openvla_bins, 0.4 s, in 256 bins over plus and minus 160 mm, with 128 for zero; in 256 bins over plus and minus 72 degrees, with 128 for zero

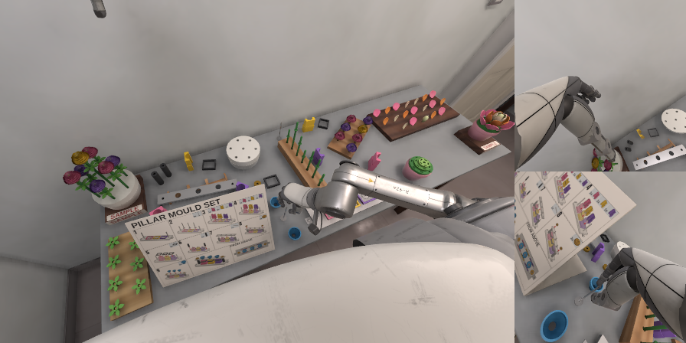R 103 125 726, -4 51 86, -75 -58 31, 8, tips 16 34 134, 17 67 136, 7 47 80, -10 44 71. L -264 -308 362, 0 54 84, 32 80 -51, 104, tips 9 10 133, 25 -112 135, 6 -113 135, -11 -113 131. Base. Head -19 57. Camera 782, 0 -54 -84

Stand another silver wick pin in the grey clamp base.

128 128 128 129 128 128 0 129 133 128 129 122 128 128 128 128 128 128 128 128 128 128 128 128 128 255 128 128 128 128 128 128 128 128 128 128 128 128 128 128 128 128 128
